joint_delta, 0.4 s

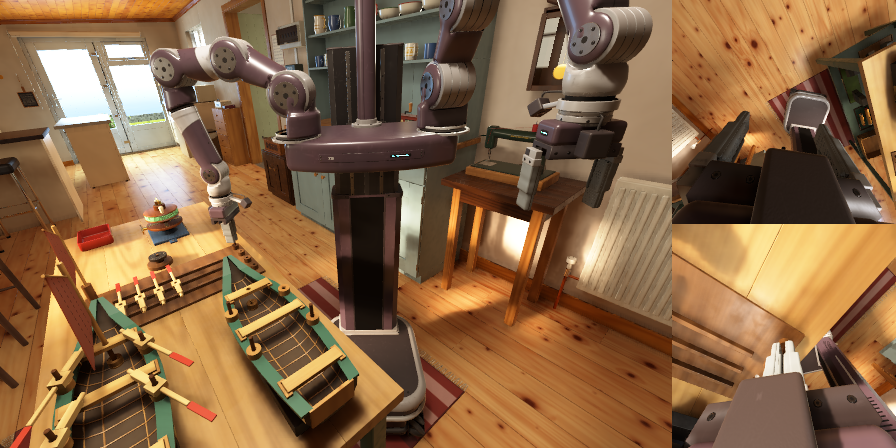R joints 96 59 22 114 -1 -15 1, 34 -448 48, 0 0 -100, -99 10 0, 6. L joints 16 18 17 108 0 36 -16, 404 287 310, 0 0 -100, 0 -100 0, 94. Torso joints 820. Base. Camera 872 -42 519, -89 -7 -46, -4 100 -6

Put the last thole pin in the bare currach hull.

R499496500503501502500497
